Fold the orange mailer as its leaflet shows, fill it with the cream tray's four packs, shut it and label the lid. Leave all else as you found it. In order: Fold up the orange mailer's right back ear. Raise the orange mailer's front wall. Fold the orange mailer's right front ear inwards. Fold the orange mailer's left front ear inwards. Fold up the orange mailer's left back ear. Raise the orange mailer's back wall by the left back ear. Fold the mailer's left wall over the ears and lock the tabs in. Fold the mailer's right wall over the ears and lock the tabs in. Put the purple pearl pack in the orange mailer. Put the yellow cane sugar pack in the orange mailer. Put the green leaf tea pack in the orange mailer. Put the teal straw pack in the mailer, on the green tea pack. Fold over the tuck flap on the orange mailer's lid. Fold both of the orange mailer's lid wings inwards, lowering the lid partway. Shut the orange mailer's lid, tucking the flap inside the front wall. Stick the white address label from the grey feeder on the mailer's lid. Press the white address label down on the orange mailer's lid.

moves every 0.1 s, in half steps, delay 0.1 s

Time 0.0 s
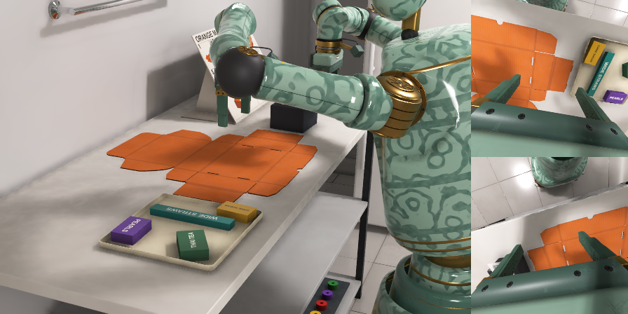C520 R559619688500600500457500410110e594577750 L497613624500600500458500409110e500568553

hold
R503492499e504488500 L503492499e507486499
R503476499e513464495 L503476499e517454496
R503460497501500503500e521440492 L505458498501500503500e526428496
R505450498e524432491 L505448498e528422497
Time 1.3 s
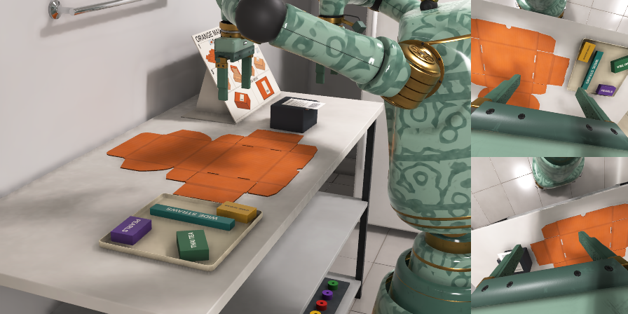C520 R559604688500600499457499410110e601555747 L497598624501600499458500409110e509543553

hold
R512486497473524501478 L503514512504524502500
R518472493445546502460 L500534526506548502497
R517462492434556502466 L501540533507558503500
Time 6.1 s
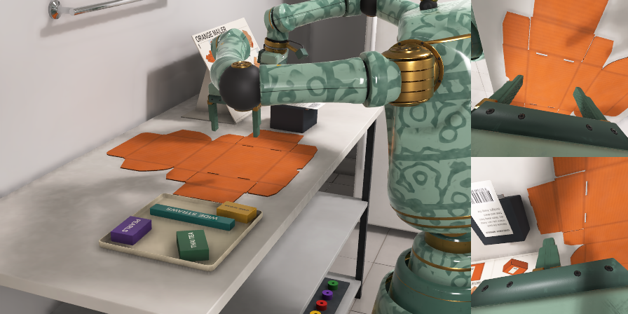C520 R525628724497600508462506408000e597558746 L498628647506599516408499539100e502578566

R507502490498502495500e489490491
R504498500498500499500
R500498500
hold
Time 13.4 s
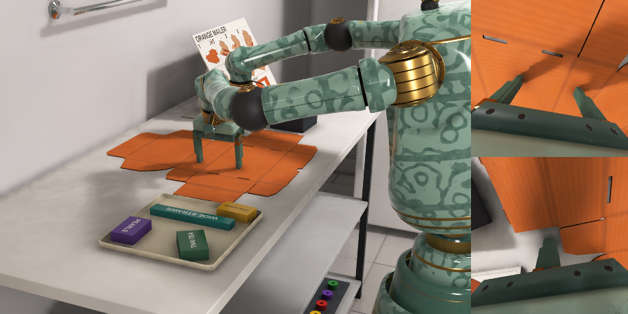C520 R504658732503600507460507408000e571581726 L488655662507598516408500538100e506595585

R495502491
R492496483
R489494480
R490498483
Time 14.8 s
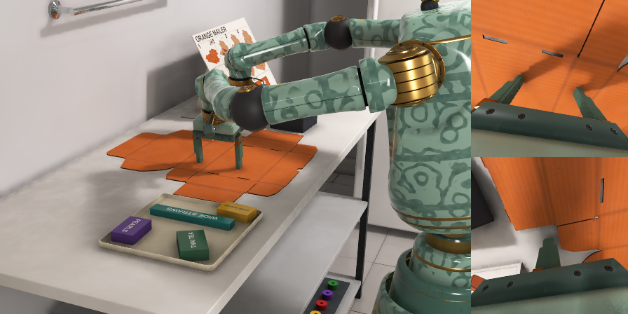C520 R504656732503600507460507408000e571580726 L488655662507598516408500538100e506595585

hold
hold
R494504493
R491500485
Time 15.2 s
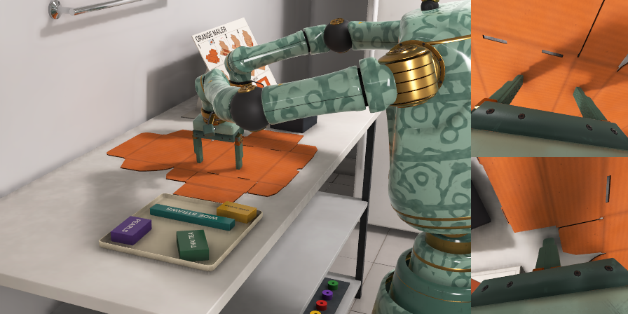C520 R504658732503600507460507408000e571581726 L488655662507598516408500538100e506595585

R490500478
R490500483
R492504492
R494508493
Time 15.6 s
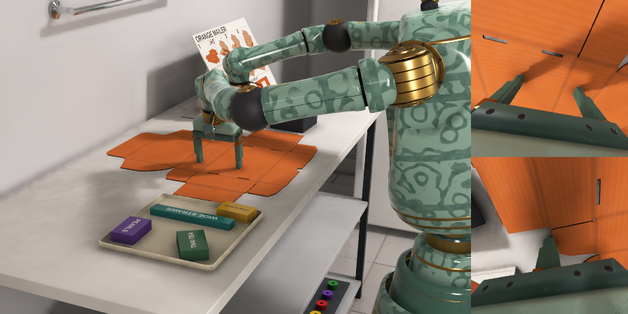C520 R503658729503600508460508409000e570581724 L488655662507598516408500538100e506595585

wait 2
R494506493
R494502493
R494498493
R494494493
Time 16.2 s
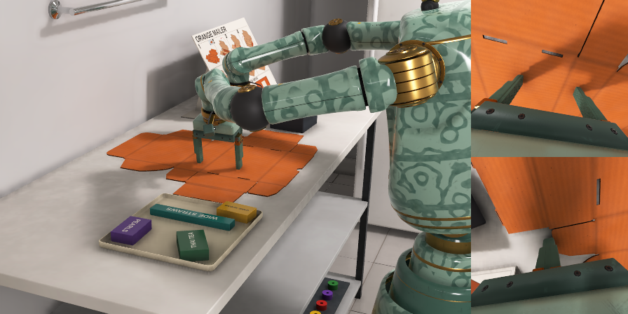C520 R502658729503600508460509409000e569581724 L488655662507598516408500538100e506595585

R494490493
R494488493
R493484491e498482499
R492480488
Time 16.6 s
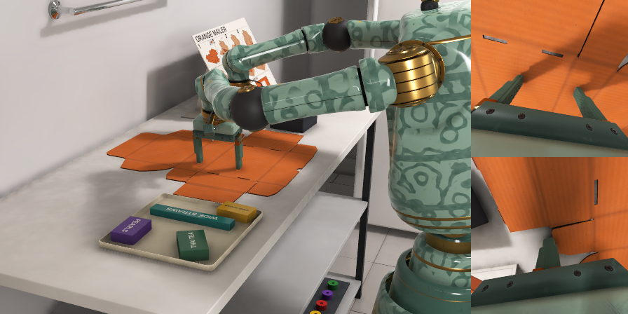C520 R502655729503600508460509409000e570580724 L488655662507598516408500538100e506595585

R491474485
R490472483
R488472477
R486472472
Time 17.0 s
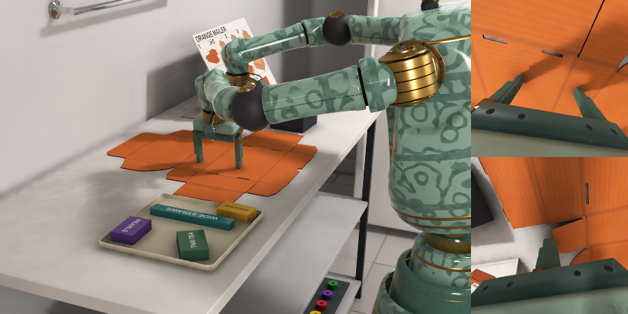C520 R502650727503600508460509409000e569576724 L488655662507598516408500538100e507595585

R485476465
R481484457
R480492455
R479502452
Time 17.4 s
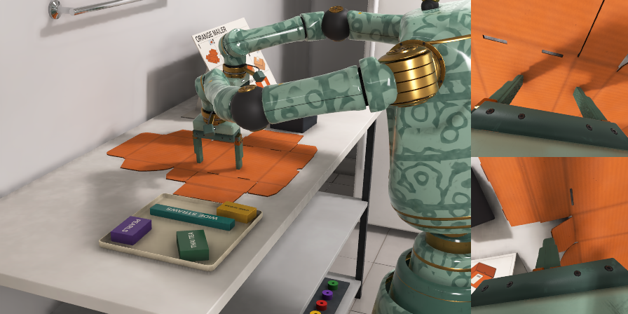C520 R499643722503600509460509409000e568572722 L488655662507598516408500538100e507595585

R479510452
R481500463
R484500467
R484504467
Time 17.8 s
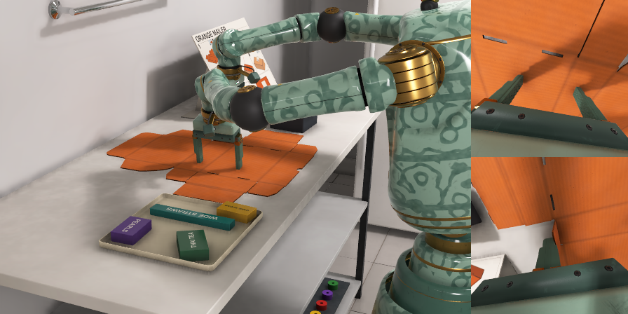C520 R495642713503600507460508409000e564573717 L488655662507598516408500538100e507595585

R484510467
R484514467
R485518469
R486522472
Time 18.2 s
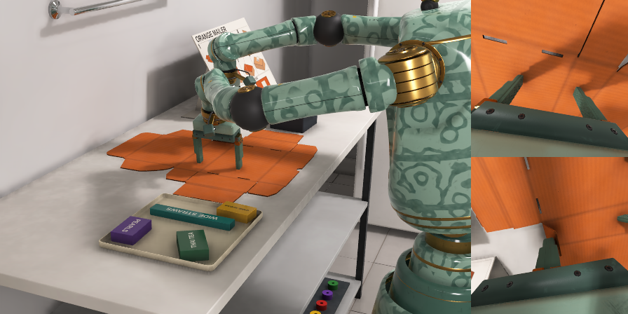C520 R492644706503600507460508409000e561574710 L488655662507598516408500538100e507595585

R486528477
R487532479
R490536483
R492536488
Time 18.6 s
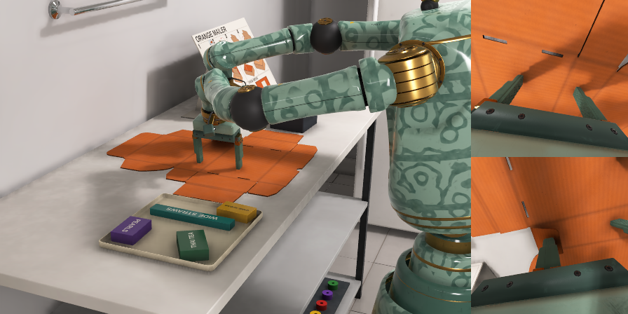C520 R490649700503600507460508409000e558579704 L488655662507598516408500538100e507595585

R494530493
R497522497
R498514499
hold
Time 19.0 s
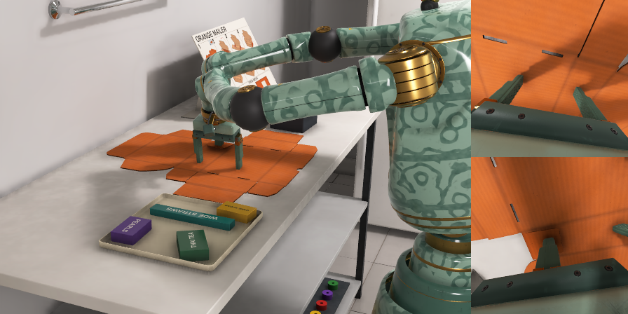C520 R489655698502600507460508409000e557583700 L488655662507598516408500538100e507595585

R497508501
hold
hold
R503484514 L500532500
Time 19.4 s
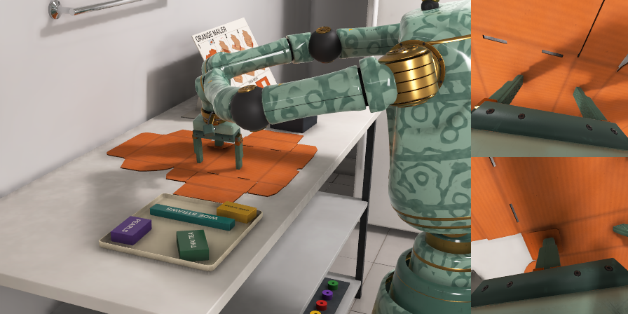C520 R489655698502600507460508409000e557583699 L488655662507598516408500538100e507595585

R510458528e508460547 L500534500
R516448544
R522456551
R533468554
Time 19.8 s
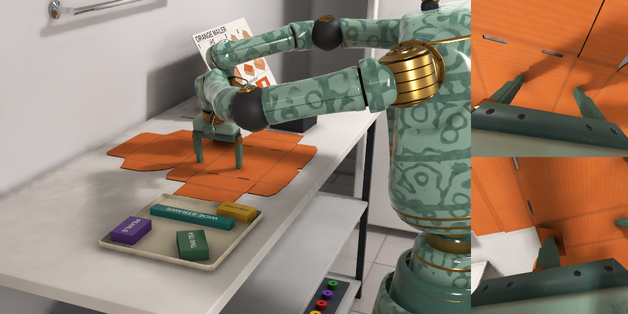C520 R492646704502600507460508409000e560576708 L488655662507598516408500538100e506595585

R551482544499498497500
R575494504499492497500
R592502464499480497500e553464569
R584508442497462497500e537474544
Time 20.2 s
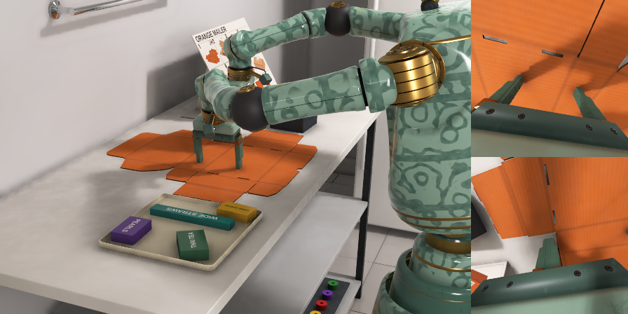C520 R506643708502600507465507407000e569569724 L488655662507598516408500538100e506595585

R564510438495448496500e522494525
R551512437493442495500
R549512438493440495500
R546512439495440496500
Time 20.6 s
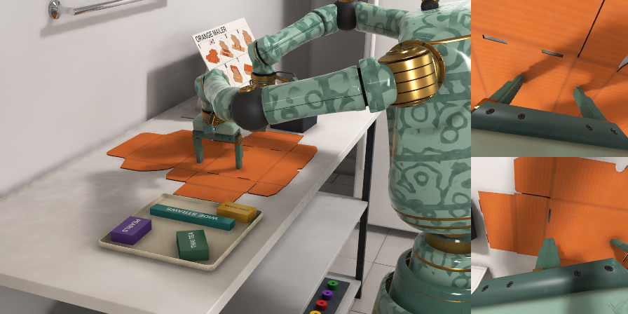C520 R520644695501600504502504400000e575567731 L488655662507598516408500538100e507595585

R546512439495440496500
R546512439493440495500
R547512442493440495500
R547510442495442496500
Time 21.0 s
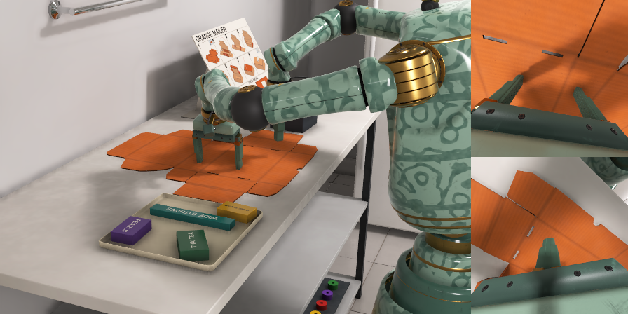C520 R530646681503600501546500411000e576570732 L488655662507598516408500538100e507595585

R548510440495442496500
R545510441494440498500
R544514443494442498500
R546534450495452496500
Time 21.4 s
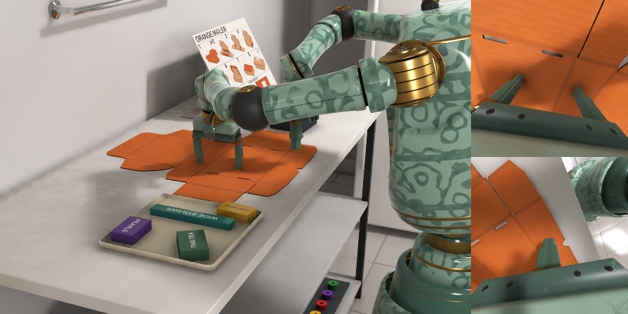C520 R541648668504600499580496441000e573573729 L488655662507598516408500538100e507595585

R542552459497464497500
R526554476496480498500
R508544492498494499500
R499528502
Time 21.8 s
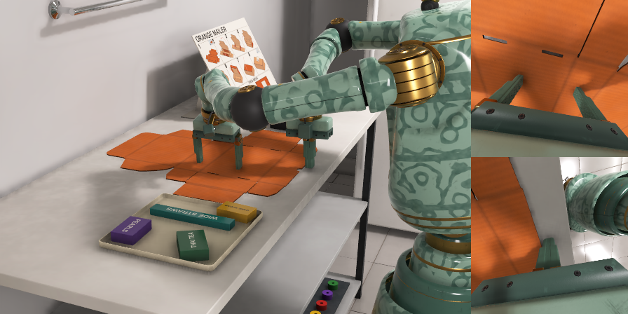C520 R548657660506600498592493460000e571581726 L488655662507598516408500538100e507595585

hold
hold
R494510504
R487502505
R482502507
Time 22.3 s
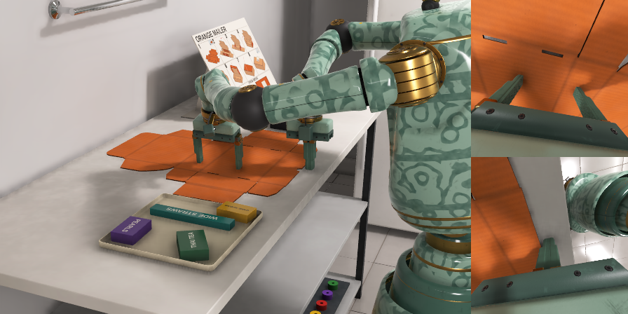C520 R548657660506600498592494460000e571582726 L488655662507598516408500538100e507595586

R483502508
R489506506
R492508503
hold
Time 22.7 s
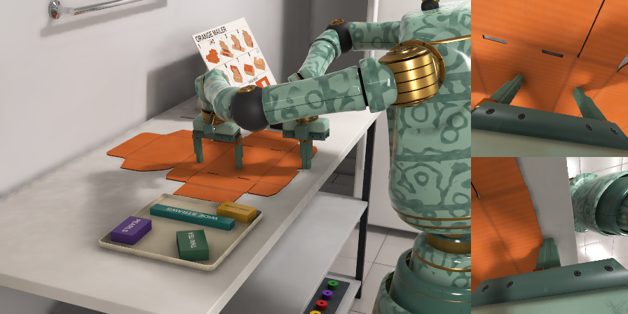C520 R546657661507600498591493460000e571582726 L488655662507598516408500538100e507595585

R494510504
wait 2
R491506505
R489502506
R489500506
R489496506
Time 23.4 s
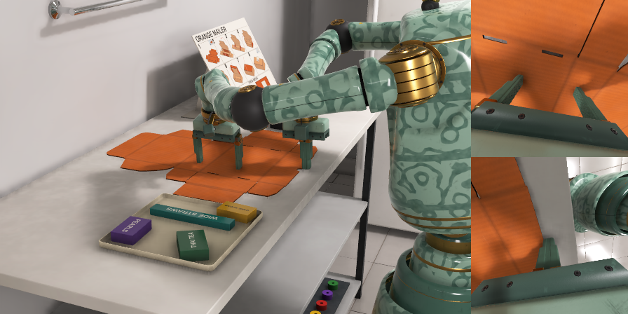C520 R546657661507600498591492460000e571582726 L488655662507598516408500538100e507595585

R489490504
R489486504
R489482506
R486478507
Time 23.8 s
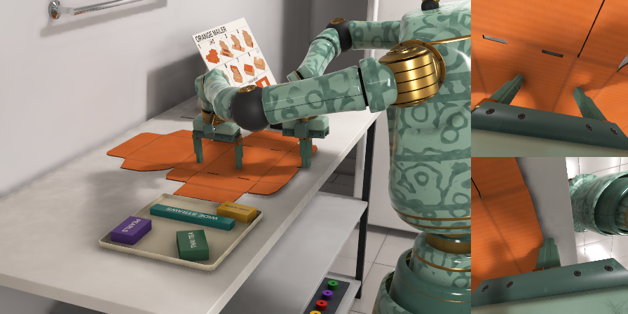C520 R546656661508600498591492460000e571581726 L488655662507598516408500538100e507595585

R483472508
R479468508
R475468509
R468468513
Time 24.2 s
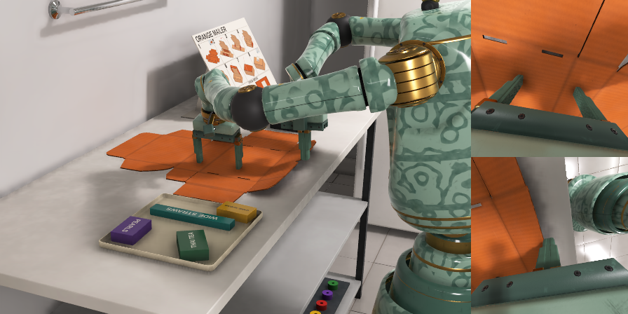C520 R545650662508600498591492460000e571577726 L488655662507598516407500538100e507595585

R462472518
R457480523
R454488530
R452496536
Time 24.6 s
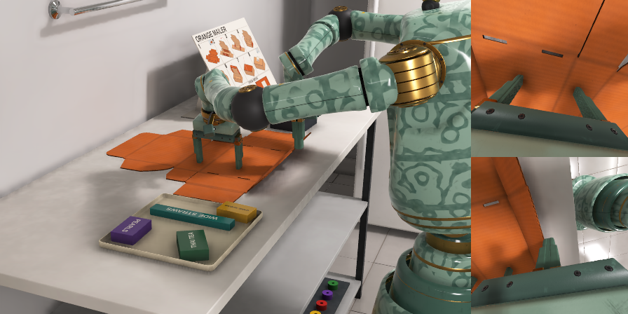C520 R540644664508600497592491461000e571573726 L488655662507598516407500538100e507595586

R453506538
R458510536501502503500
R464506532
R467506531
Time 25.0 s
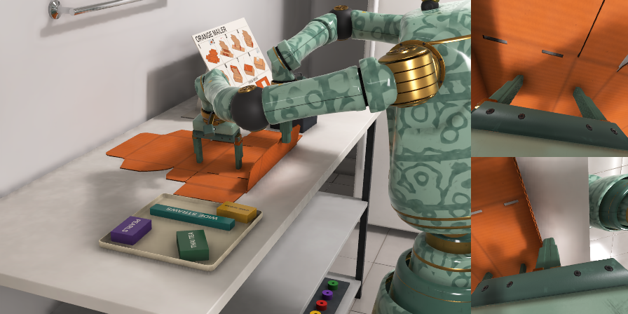C520 R532643670507600497592492461000e571573727 L488655662507598517407500537100e507595585

R466508529
R463512525
R464518522
R468522519
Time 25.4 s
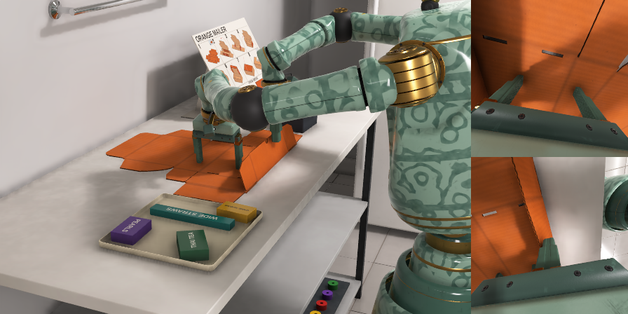C520 R526644675507600497592492461000e571575727 L488655662507598517407500537100e507595585

R476522516
R482518512
R490512509
hold
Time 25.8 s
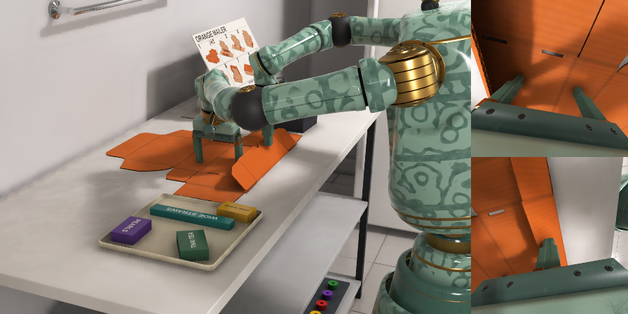C520 R522647677507600497592492461000e570577725 L488655662507598517407500537100e507595585

hold
hold
hold
hold
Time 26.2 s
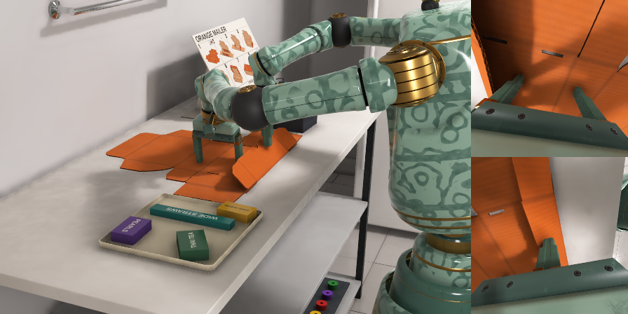C520 R521648677507600497592493461000e570578725 L488655662507598517407500537100e507595585

hold
R517490496
R540470483
R556452472
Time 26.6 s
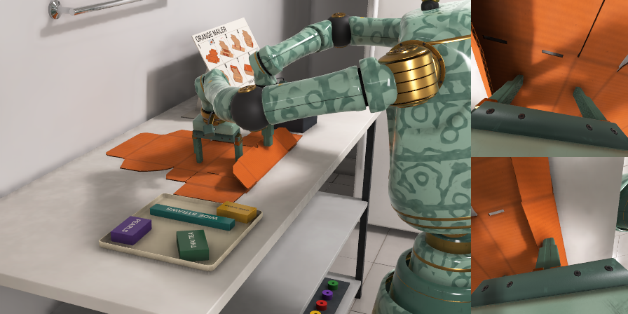C520 R523647676507600498592493460000e571577726 L488655662507598517407500537100e507595585

R560442476500500500530 L502530501
R571452511502500501500 L503508499
R585472554503500503540 L510486498497502501487
R595486578502502505532 L540482489489500506500
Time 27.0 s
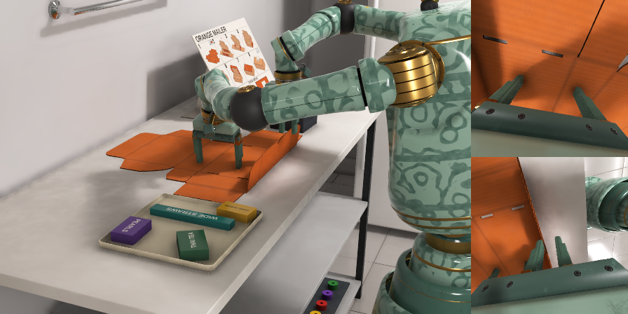C520 R536636673505600499592495460030e576568732 L488655662507598516407500538100e506595585

R597496583502502505537 L570488480480500511481
R586518574503500503500 L570506478479500508500
R568544560503500503500 L553516484482500505500
R539572536 L528524490
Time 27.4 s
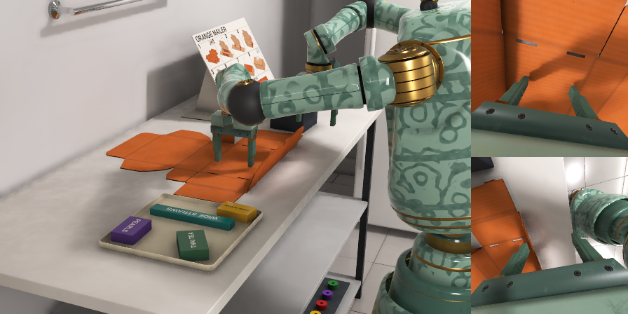C520 R556636690500600500592499460085e597568747 L499654659501600505407499538080e505591585

R511584516 L511526496
R477562514 L503520497
R450530520
R437510521 L501520498
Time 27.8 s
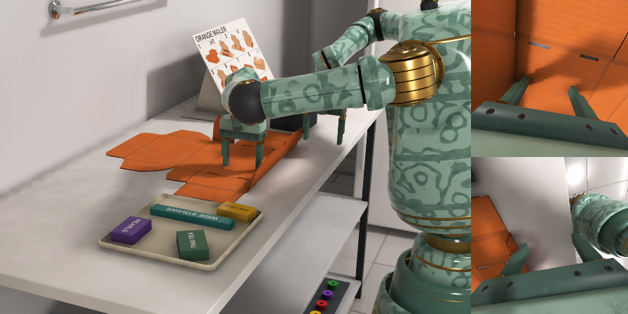C520 R559651695500600501592500460084e602577750 L502656658500600501407500538079e506592586

R435502515
R435500500
R435500485500500500493
R438500467
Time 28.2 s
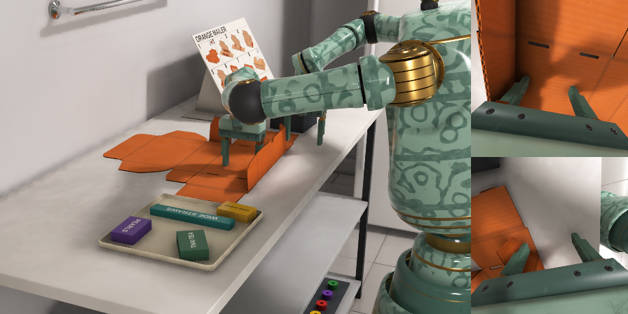C520 R546652698501600501592500460084e596578746 L502656657500600500407500537079e506591586

R446500455499498502481
R457500442
R468498432499496502468
R466498427
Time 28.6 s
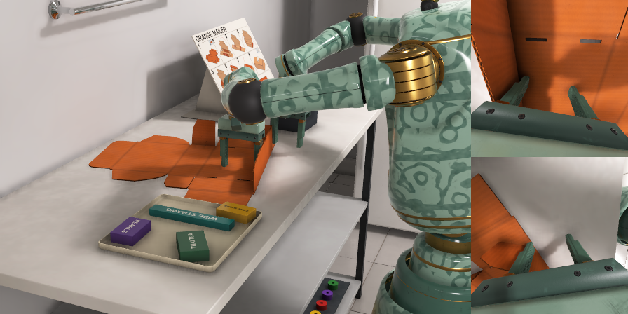C520 R535653692500600501591500457063e585579740 L501656657500600499407500538078e506591586

R467496436498494499479 L505520504503500499500
R503500514500500500500 L502502501500500500500
R516500533
R510498517502500501500 L501502503502500501500
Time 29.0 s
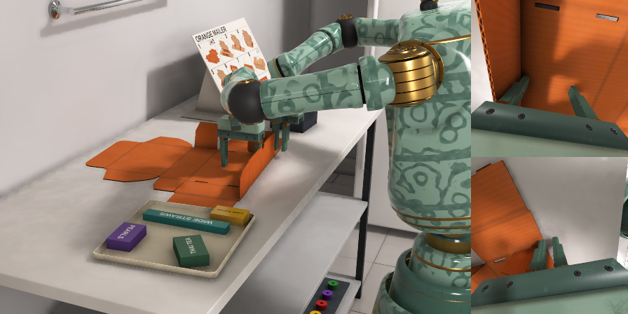C520 R531653685501600501590500457014e580579735 L501656656500600499408501538080e506591586

R502498496
hold
hold
R507500503500496500504 L485492474500494500500
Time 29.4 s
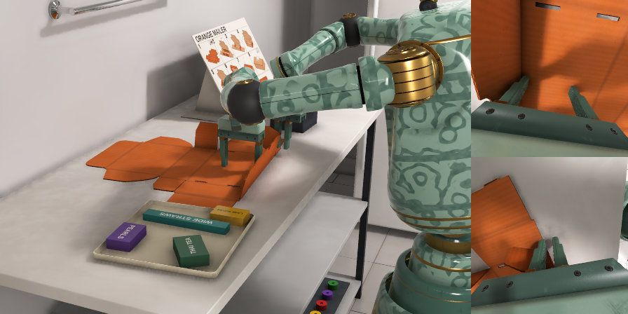C520 R532653688500600502590501457014e581579737 L502656656500600499408500538080e506591586

R513498506500492500526 L470486448501488498500
R515498506500492500500 L468494443503488499500
R514498508498492499521 L475510452500490500500
R516498509498492499500 L486524472500494500500
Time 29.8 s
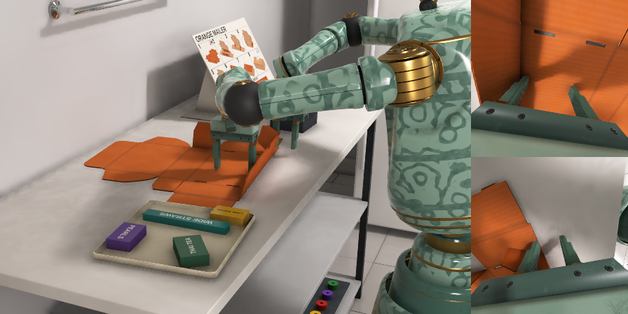C520 R534652689500600502592501461040e583579738 L497654648500600500405500532080e504590577

R516498509500492500523 L498528490
R514500508500492500500 L502526496
R509502508498492499500
R505500504
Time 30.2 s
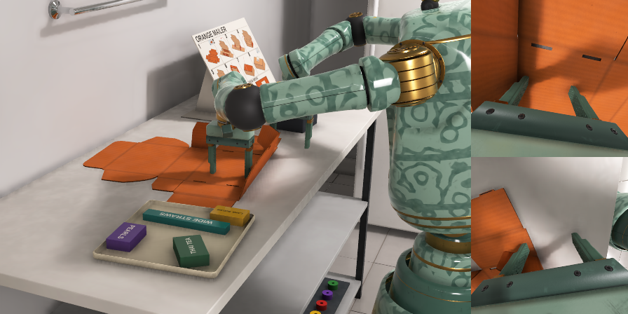C520 R538652691500600501594500467085e586579741 L495656645500600501405500530080e504591574

R499498502500498500500
R497500501
hold
hold
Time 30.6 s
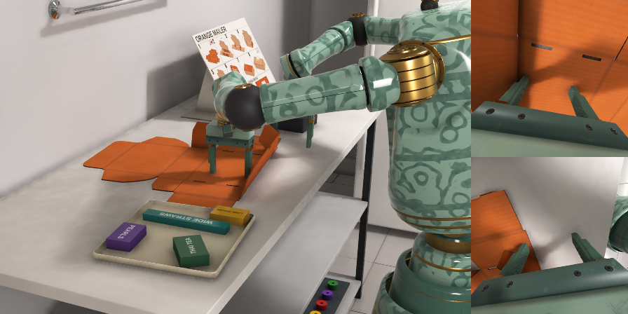C520 R538652691500600500595500469085e587579741 L495656645500600501405500530080e504591574

R471500496500498500500
R444498493500496500497
R438498482
R444500467500498500491
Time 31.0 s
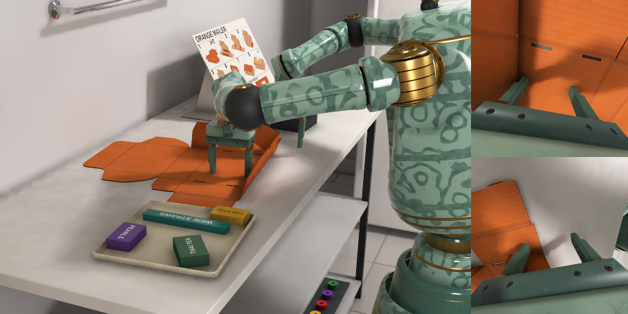C520 R531652690500600500596500471082e584580739 L495656645500600501405500530080e504591574

R454500456
R461500455
R476500470
hold
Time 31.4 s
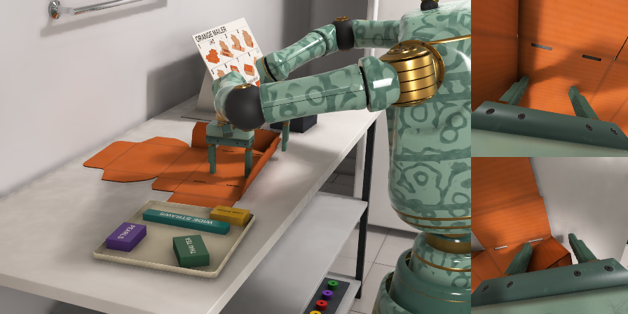C520 R522652682500600500596500471073e574580730 L495656645500600501405500530080e504591574

hold
hold
hold
R495500476500500500487
